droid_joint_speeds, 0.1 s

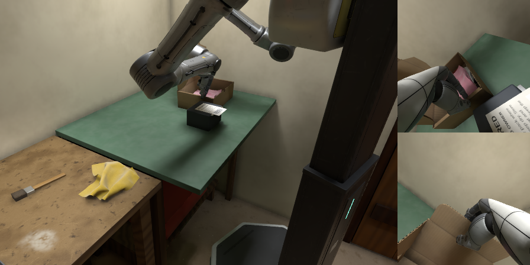R joints 35 16 -26 104 19 -79 20, 705 -84 1110, 16 7 -98, 90 39 18, 18, tips 16 33 135, 25 68 135, 6 68 136, -11 68 131. L joints 35 24 -68 100 27 -52 8, 534 -45 893, 14 5 -99, -37 93 0, 0, tips 17 -40 134, 18 -60 135, 7 -47 74, -11 -45 66. Torso joints 915. Base. Camera -305 725 1350, 65 -58 -50, -65 -76 3

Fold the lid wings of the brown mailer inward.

[-0.01, 0.14, 0.12, -0.04, 0.14, 0.12, -0.14, 0.82, 0.000, 0.000, 0.000, 0.000, 0.000, 0.000, 0.000, 0.000, 0.000, 0.000, 0.000, 0.000, 0.00, 0.00, 0.00, 0.00, 0.00, 0.00, 0.00, 1.00, 0.000, 0.000, 0.000, 0.000, 0.000, 0.000, 0.000, 0.000, 0.000, 0.000, 0.000, 0.000, -0.001, 0.000, 0.000, 0.00]
